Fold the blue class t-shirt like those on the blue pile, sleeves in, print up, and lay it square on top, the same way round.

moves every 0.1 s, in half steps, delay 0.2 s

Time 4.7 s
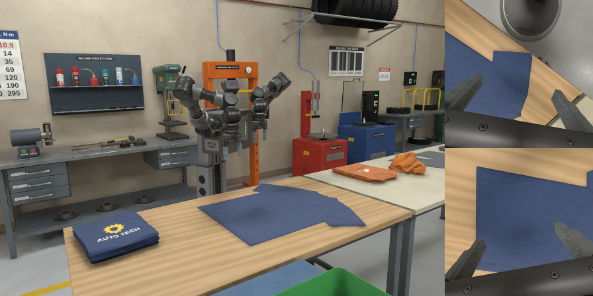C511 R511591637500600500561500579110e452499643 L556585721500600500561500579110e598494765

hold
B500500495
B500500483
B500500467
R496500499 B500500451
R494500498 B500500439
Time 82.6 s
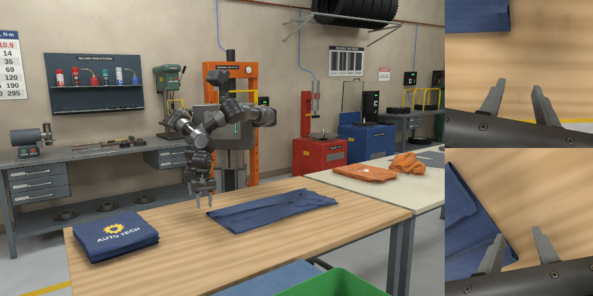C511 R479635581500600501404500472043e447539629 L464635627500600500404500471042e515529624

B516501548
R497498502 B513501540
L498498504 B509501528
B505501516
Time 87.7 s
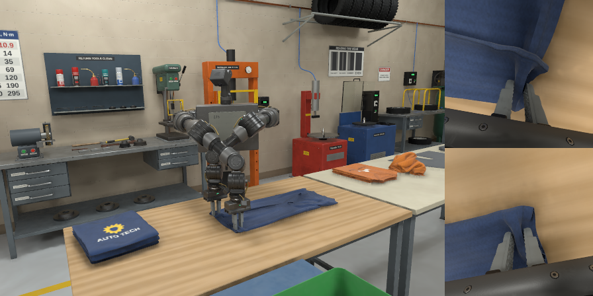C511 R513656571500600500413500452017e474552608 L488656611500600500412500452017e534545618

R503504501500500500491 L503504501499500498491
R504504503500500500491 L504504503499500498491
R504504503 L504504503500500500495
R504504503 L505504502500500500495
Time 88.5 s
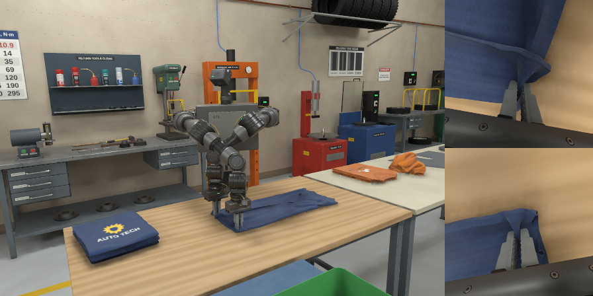C511 R513656571500600500412500452008e475551608 L488656611500600499412500452008e535545618

hold
R501504502
hold
hold
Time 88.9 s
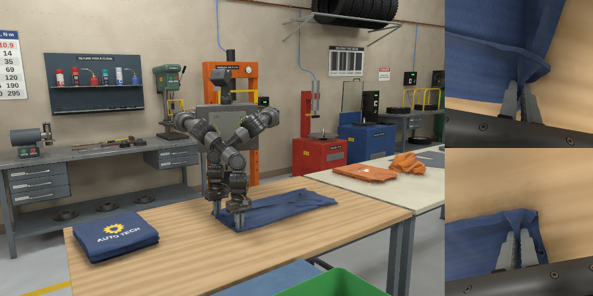C511 R514656572500600500412500452008e476551609 L489656611500600499412500452008e536547617

R507498505502500499500 L508498502497500504500
R511490508503500496500 L513490507496500509500e540498485
R516484509503500494500 L516484509493500513500e556500481
R518480508505500493495e485496497 L517480511494500515500e566508483
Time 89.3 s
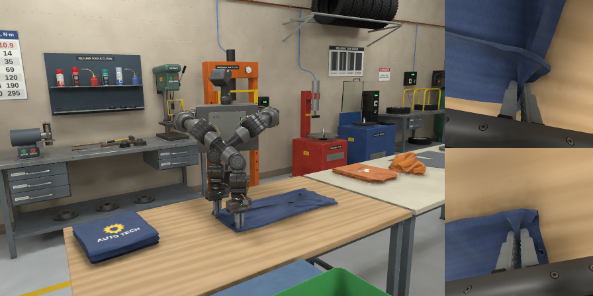C511 R515656572501600500412501452008e476551609 L490655612498600498412498452008e537547617

R520476512504500491500e482498492 L520478512492500515500e573512479
R520476512504500491500e481498494 L523476513491500516500
R523474513506500490500e482498496 L523474513490500519500
R525474513506500490500e485504494 L524474514490500519500
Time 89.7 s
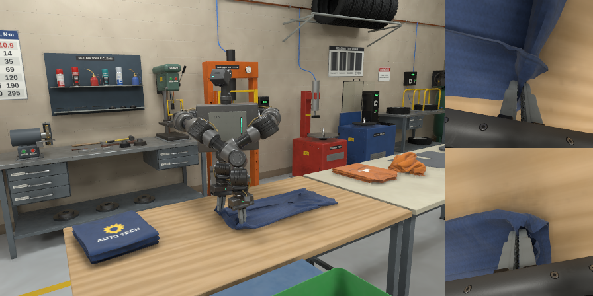C511 R519652574506600503413507452004e473549608 L494651614488599493413486452008e550548613

R527474517506500490500 L527474517489500522500
R530474518506500490500 L529472516489500522500
R530472518506500490500 L530472518488500520500
R532472517506500490500 L531472520490500519500
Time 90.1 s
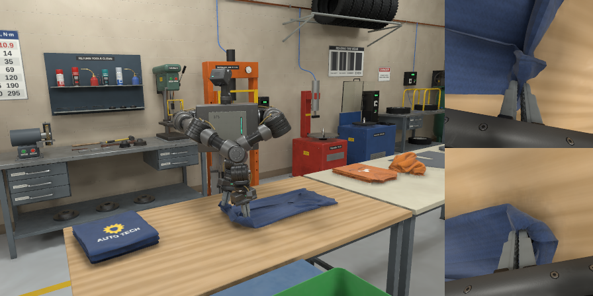C511 R524646577513599507414515452004e470549607 L499646617474596486417470454007e565546611

R532474517506500490500 L531474520491500516500
R533474519506500490500 L533476519491500516500
R533474519504500491500 L533476519491500516500
R532476517505500493500 L533478519491500516500
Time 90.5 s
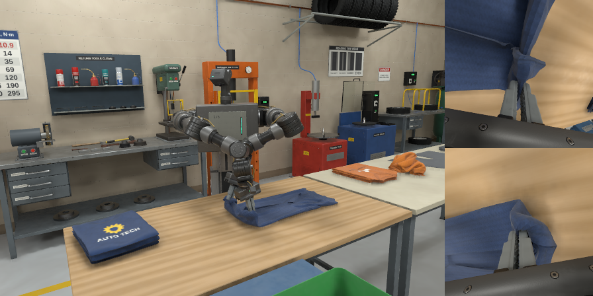C511 R530641581520597511415523453004e469547606 L505640621462590479421457456007e579546611

R532478517505500493500 L530478518491500516500
R532480517505500493500 L530480518492500515500
R529482516505500493500 L527482517494500515500
R526484515503500494500 L524484514493502513500
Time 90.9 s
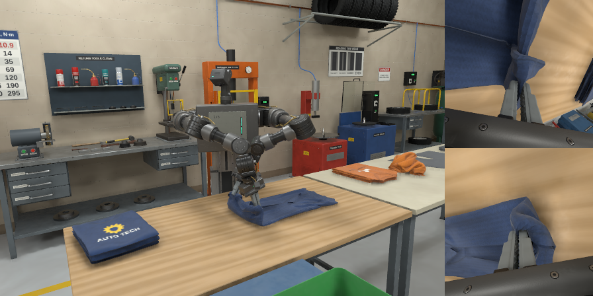C511 R537636584525596514416529454004e470545607 L512635624452584473427445459007e594549614

R523486513503500494500 L521486514493502513500
R520488512502500495500 L519488510494500510500
R513492507 L513494507
hold
